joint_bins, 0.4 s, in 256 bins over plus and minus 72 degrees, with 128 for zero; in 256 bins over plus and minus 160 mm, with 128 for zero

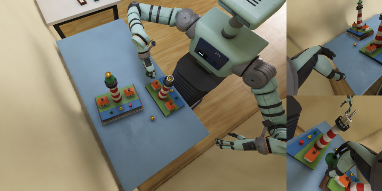R joints 65 76 -40 125 122 -75 7, 433 -157 173, -1 0 -100, 26 97 -1, 22, tips 13 15 91, 14 62 92, 5 37 53. L joints 17 63 32 122 131 -111 58, 413 333 220, -13 -41 -90, -96 30 0, 59, tips 12 -4 104, 18 -76 105, 4 -75 105. Torso joints 165. Base. Camera 749 113 819, -29 -27 -92, -76 65 5

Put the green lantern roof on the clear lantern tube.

162 113 120 119 139 113 154 24 128 128 128 128 128 128 128 128 128 128 128 128 128 128 128 128 189 128 128 128 128 128 128 128 128 128 128 128 128 128
